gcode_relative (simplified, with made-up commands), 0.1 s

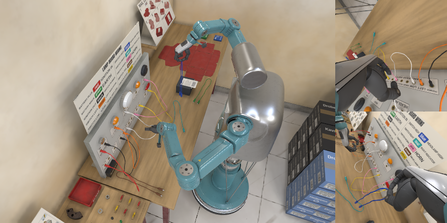R 449 -194 410, 0 0 -100, 86 50 0, 0, tips 18 39 107, 19 51 108, 7 45 63. L 516 198 208, 92 -6 -38, 32 69 65, 13, tips 18 -27 107, 18 -67 108, 6 -43 74. Base. Camera 155 930 1329, 20 -61 -77, -95 -32 0

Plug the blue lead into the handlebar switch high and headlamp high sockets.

T2 G91 G1 X0.0 Y0.0 Z0.0 A0.0 B0.0 C0.0 S13.6
M100 (base) -4.7 14.2 0.0
